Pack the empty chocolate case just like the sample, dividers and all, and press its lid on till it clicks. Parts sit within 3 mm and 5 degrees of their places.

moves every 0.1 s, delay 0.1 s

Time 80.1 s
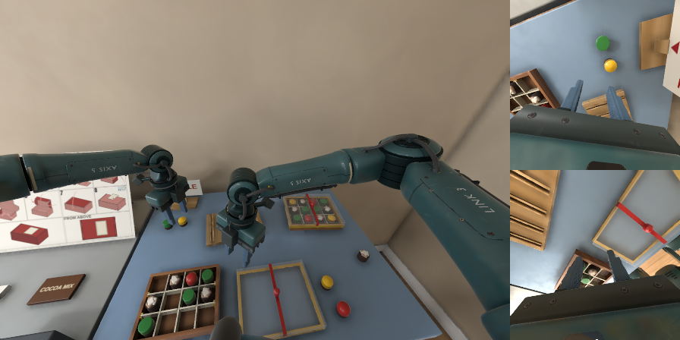C534 R491608313489599489580502440044e570540318 L438608345502600500536500593044e394534287

R555501520502500497500 L551499476499497496500
R555501520502500497500 L550499476499497496500
R554500521502500498500 L550500476499497495500
R554500521502500498500 L551500476499497495500
R555500521502500498500e535498476 L551500475498497495500
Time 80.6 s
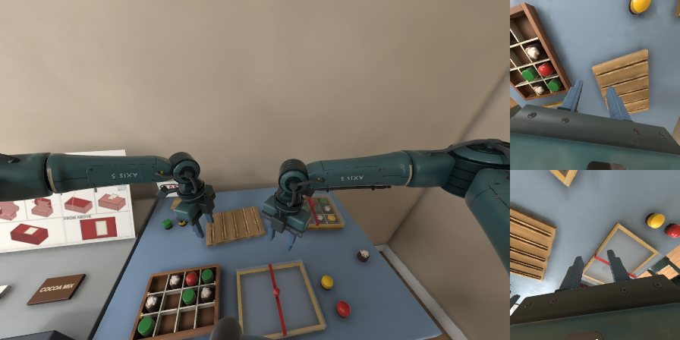C534 R519608324493599492580501440044e594539309 L464608333509600499531498595044e401534291

R555500520502500497500e531496476 L550499475498497496500
R554500520502501497500 L550499476499497496500
R554500520502501498500 L550499476499497495500
R554501520503500498500 L550499476499497495500e529499511
R554501520503500497500 L550499476499497496500e534499511
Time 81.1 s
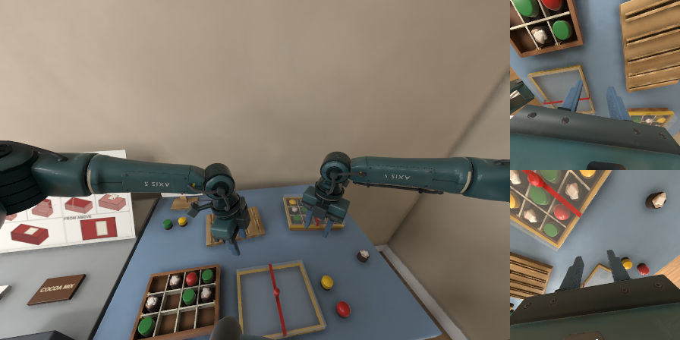C534 R548608334496600496580501440044e611539296 L491608320517599497525498597044e413534298

R551502519502500497500 L550499476499497496500e536501510
R539504515 L550499476499497495500e535502508
R525505510501500499500 L550500476499497495500e535501506
R511504504 L550500477499497495500
R504501501 L550501476499497496500
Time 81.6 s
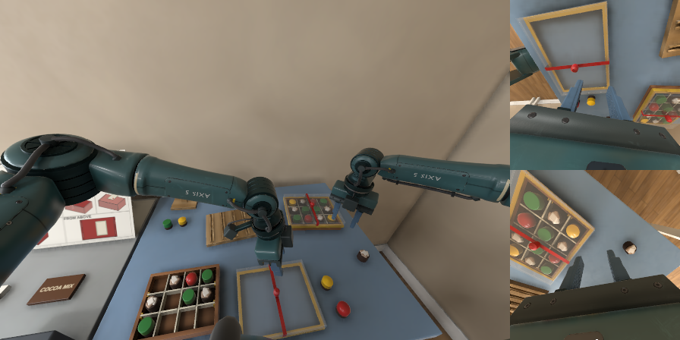C534 R570609343499600499580500440044e618540287 L517608308524597497520498598044e432534303

L550502476499497496500
L549505476499497495500
L548509477499497495500
L544513479499497496500
L531516485499498497500
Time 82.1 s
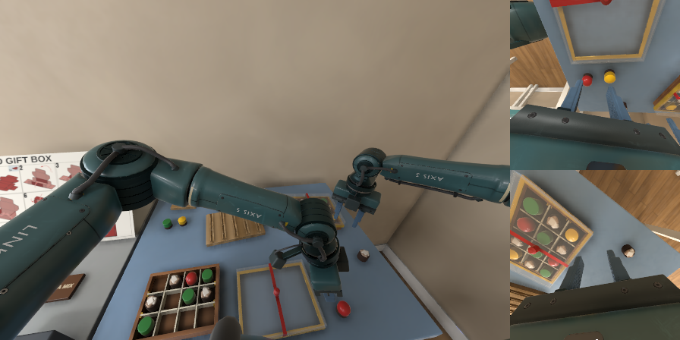C534 R572609343500600500580500440044e618540287 L543610295532595496514499599044e453537303

L517515492500498497500
L507510497500499498500
hold
hold
hold
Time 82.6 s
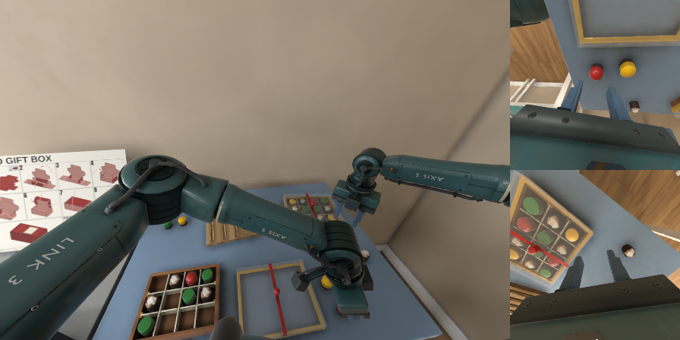C534 R571609343500600500580500440044e618540287 L552616291535594496512499599044e462542301

L499510500
L498520500
L499520500
L500512500
L500506500
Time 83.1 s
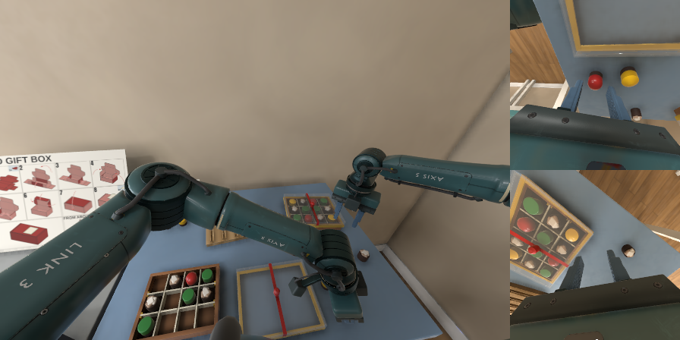C534 R571609343500600500580500440044e618540287 L552622291535594496512499599044e462545301

hold
hold
L500500500500500500478
hold
hold
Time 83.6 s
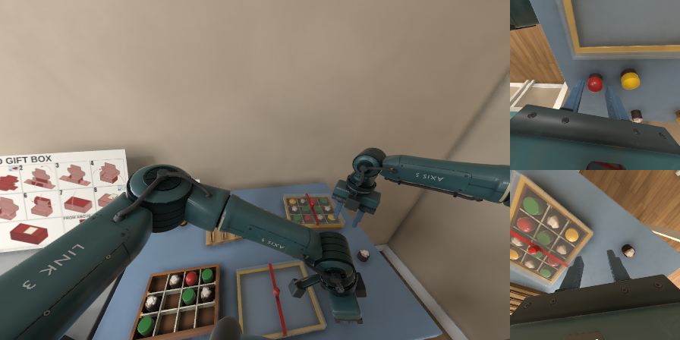C534 R571609343500600500580500440044e618540287 L552623291535594496512499599035e462546301

hold
hold
hold
R501501499 L500499499
R503501494 L500492500
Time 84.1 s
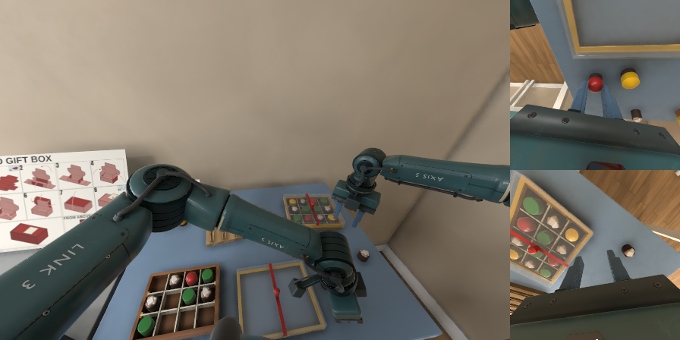C534 R571609343500600500580500440044e618540287 L552623291535593497512499599025e462546301

R507500487 L498484500
R514499477 L491475500500502500500
R514500476 L488476499500503500500
hold
R501500497 L498498500
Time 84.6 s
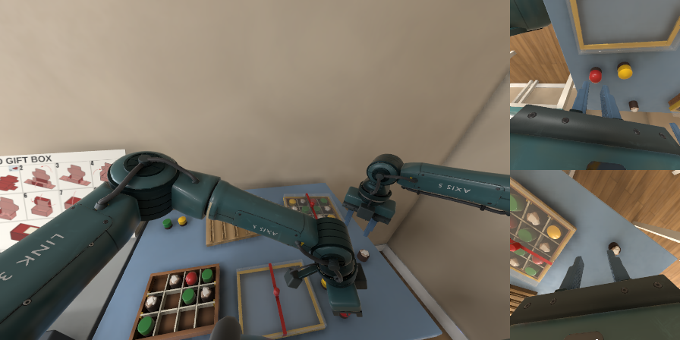C534 R576610335500600500580500440044e623541279 L549614291535594496514499599022e458541302

R500500500500500500500
hold
hold
L505501499500499500522
L510502499500498500500
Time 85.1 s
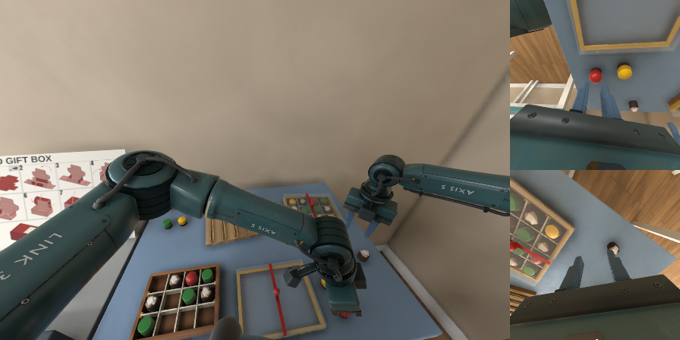C534 R576610334500600500580500440044e624541278 L549614291535594496514499599022e458541302

L509505499500497500500
L505508499500497500500
L502507499
hold
L501500500
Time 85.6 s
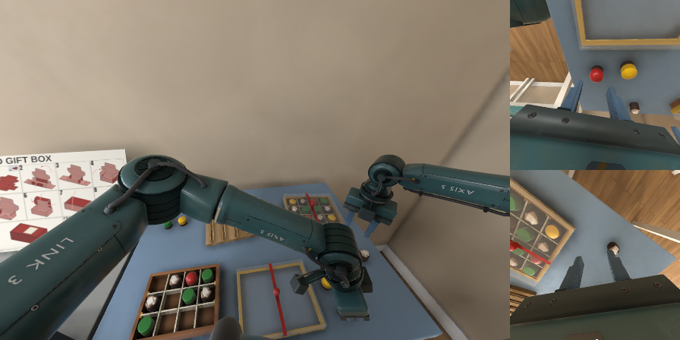C534 R576610334500600500580500440044e624541278 L552616290535594497510499599044e461542301

hold
L500501500
L500510500
L500519501
L500519501
L500512500e499513500
